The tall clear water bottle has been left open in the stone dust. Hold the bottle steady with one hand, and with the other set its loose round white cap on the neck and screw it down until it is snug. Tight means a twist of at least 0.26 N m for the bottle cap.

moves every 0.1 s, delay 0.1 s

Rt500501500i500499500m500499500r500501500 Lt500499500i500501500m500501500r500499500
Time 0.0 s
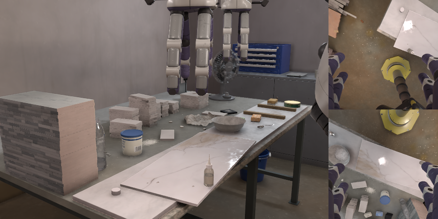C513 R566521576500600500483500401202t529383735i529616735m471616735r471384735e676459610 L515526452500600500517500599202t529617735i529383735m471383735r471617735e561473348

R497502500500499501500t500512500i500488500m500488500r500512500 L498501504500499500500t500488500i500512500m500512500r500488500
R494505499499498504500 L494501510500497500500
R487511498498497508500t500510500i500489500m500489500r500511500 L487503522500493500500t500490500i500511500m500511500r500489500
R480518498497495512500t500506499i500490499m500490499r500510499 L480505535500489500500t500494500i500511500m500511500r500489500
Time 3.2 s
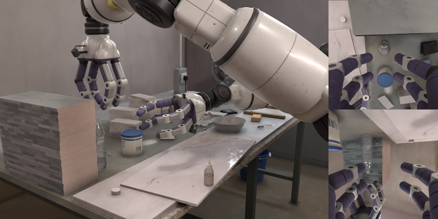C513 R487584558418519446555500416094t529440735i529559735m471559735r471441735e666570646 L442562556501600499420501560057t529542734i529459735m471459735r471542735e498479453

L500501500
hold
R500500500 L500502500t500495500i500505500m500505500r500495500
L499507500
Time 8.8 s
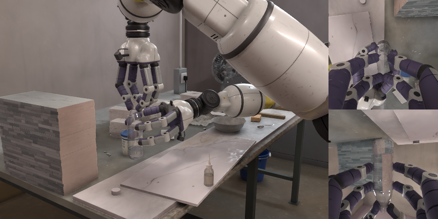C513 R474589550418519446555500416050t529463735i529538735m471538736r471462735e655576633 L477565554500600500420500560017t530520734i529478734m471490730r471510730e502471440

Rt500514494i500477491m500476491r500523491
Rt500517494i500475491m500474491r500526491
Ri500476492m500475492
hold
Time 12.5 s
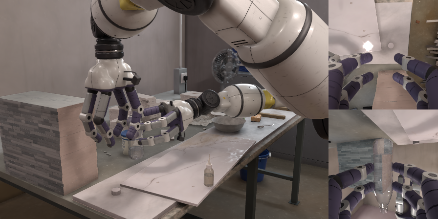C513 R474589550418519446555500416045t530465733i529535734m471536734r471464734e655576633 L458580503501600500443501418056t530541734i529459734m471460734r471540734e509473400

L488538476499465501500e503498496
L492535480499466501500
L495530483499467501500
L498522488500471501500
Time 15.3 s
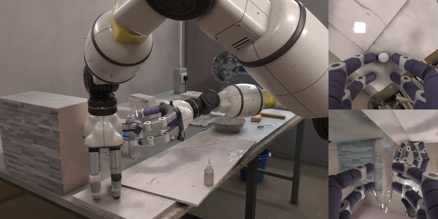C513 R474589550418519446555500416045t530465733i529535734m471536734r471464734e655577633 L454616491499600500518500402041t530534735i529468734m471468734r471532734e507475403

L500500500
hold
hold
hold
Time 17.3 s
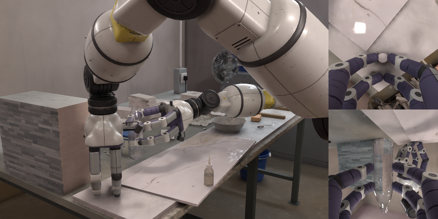C513 R474589550418519446555500416045t530465733i529535734m471536734r471464734e655577633 L454615492500600500518500402022t530522735i529475735m471488731r471513731e507475402

L504460512500501500500
L505453517500503500500
L507453520499504500500e509485508
L509454523499506499500
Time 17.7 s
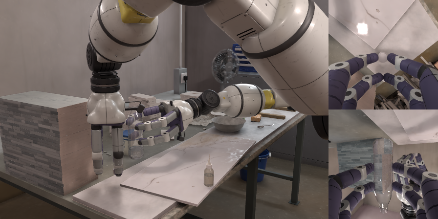C513 R474589550418519446555500416045t530465733i529535734m471536734r471464734e655577633 L455601496499600500516500401022t530522735i529475735m471488731r471512731e512469403

L511455525499508499500
L511455527500509499500
L513455529500509499500
L513457529500509499500
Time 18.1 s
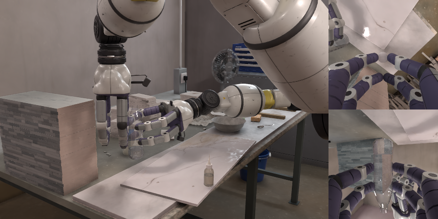C513 R474589550418519446555500416045t530465733i529535734m471536734r471464734e655577633 L460582506499600500506500400022t530522735i529475735m471488731r471512731e515463407

L513459530500508499500e505489519
L513460534500508499500e503490522
L511463538500509499500e495497524
L508468544500509499500e489503528
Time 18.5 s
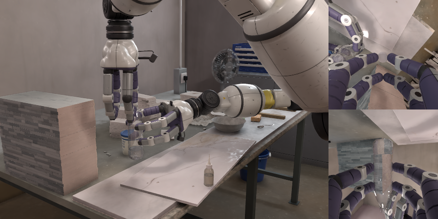C513 R474589550418519446555500416045t530465733i529535734m471536734r471464734e655577633 L465562520499600499492499400022t530522735i529475735m471488731r471512731e518458415

L505477546500509499500e483510532
L501487548500509499500e481513535
L498495545501508500500e480516534
L496501539501508500500e481518529
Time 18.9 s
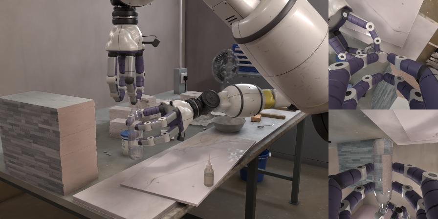C513 R474590550418519446555500416045t530465733i529535734m471536734r471464734e655576633 L467554536500600498481498402022t530522735i529475735m471488731r471512731e513460429

L496505532501508500500e485515524
L496505521501506500500i500515495e492509515
L498503513502504500500e496504508
L499502505
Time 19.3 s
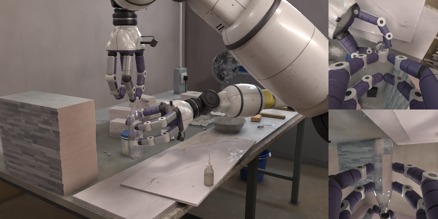C513 R474589550418519446555500416045t530465733i529535734m471536734r471464734e655576633 L466555549500600498471498404022t530522735i529475735m471488731r471512731e507465440

hold
L500500500
hold
hold
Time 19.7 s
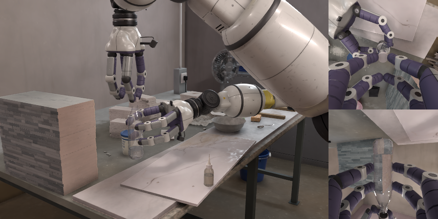C513 R474589550418519446555500416045t530465733i529535734m471536734r471464734e655576633 L466555551500600499469499405022t530522735i529475735m471488731r471512731e507465441

L500502500
L500504500
L500506499
L500506499
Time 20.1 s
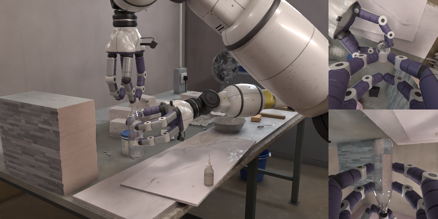C513 R474589550418519446555500416045t530465733i529535734m471536734r471464734e655576633 L466556551500600500469499405022t530522735i529475735m471488731r471512731e507465441

Ri500478493m500476492r500522493 L500506500
L500506500
L500507500
L500506500
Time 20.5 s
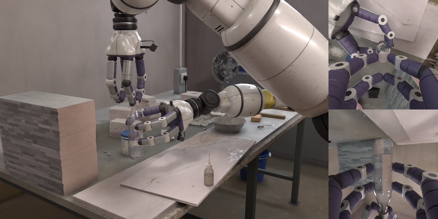C513 R474589550418519446555500416045t530465733i529535734m471536734r471464734e655576633 L466559551500600500469499405022t530522735i529475735m471488731r471512731e506466440

L500506500
L500506500
L500506499
L500505500
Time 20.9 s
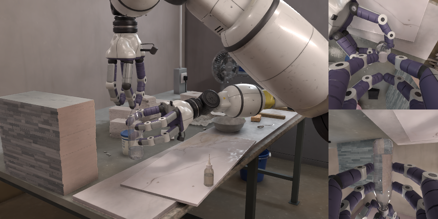C513 R474590550418519446555500416045t530465733i529535734m471535734r471464734e655577633 L466561551500600500469499405022t530523735i529475735m471488731r471512731e506466441

R500499500 L500499500
hold
hold
hold
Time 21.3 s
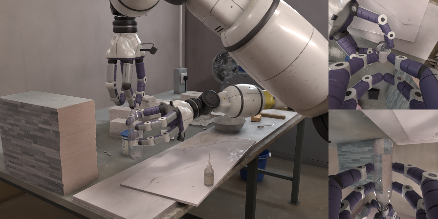C513 R474590550418519446555500416045t530465733i529535734m471535734r471464734e655577633 L466561551500600500469500405022t530523735i529475735m471488731r471512731e506466440

hold
hold
L499502500t500492497i500513495m500499500r500501500
R500500500 L498505500t500494498i500510497m500496501r500503501
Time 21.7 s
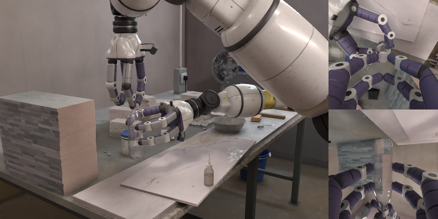C513 R474590550418519446555500416045t530465733i529535734m471535734r471464734e655577633 L466561551500600500469500405022t530523735i529475735m471488731r471512731e506466440

L498506500t500495498i500508497m500495502r500505502
L499506500t500496499i500506498m500494502r500506502
L500505500t500496499m500495502r500505502
Lt500497499i500505499m500496501r500504501
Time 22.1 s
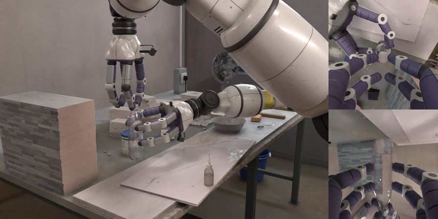C513 R474590550418520446555500416045t530465733i529535734m471535734r471464734e655577633 L466562551500600500469500405023t530523735i529475734m471483732r471517732e505467441

Li500504499m500497501r500503501
hold
L500503501500502500500t500495498i500507498m500502499r500498499
L501502503500513500500t500487495i500520493m500515494r500485494e494507500
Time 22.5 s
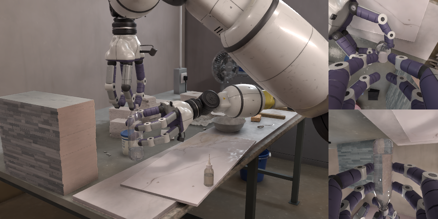C513 R474590550418520446555500416045t530465733i529535734m471535734r471464734e655577633 L466562551500600499469500405023t530523735i529475734m471480733r471521733e505467441

L503501506500526501500t500477490i500534485m500529487r500471487e485519498
L504502508500539501500t500470486i500543479m500534482r500466482e483523498
L507502509500548500500m500527486r500473486e486520501
L510502509500554500500e489516502
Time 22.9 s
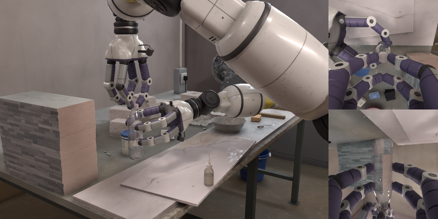C513 R474590550418519446555500416045t530465733i529535734m471535734r471464734e655576633 L467562553500600499433499425020t530522734i529476734m471491729r471510729e501473441

L512502507500554500500e491514500
L512502505501553500500e492513498
L512502502501553500500e492513496
L513502499500554500500e491514496
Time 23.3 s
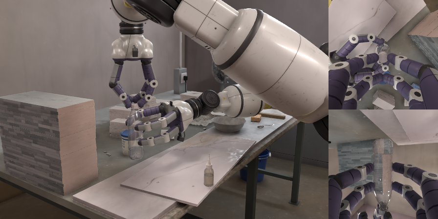C513 R474590550418519446555500416045t530465733i529535734m471535734r471464734e655576633 L471562556500600499401500483020t530522734i529476734m471491729r471510729e497478441

L513502497500553500500e492513493
L512501495500551499500e495509492
L510502493500548499500e496507491
L508501492500548499500e495509490
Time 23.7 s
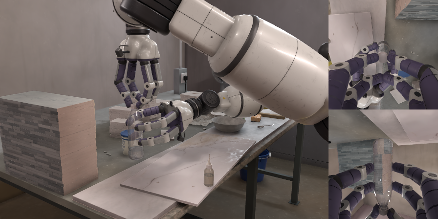C513 R474590550418519446555500416045t530465733i529535734m471535734r471464734e655576633 L477562554499600499422500563020t530522734i529476734m471491729r471510729e494483439

L507502490500551499500e493513488
L506502488500553499500e493515487
L504501487500551499500e493516487
L501501487500550499500e493516488
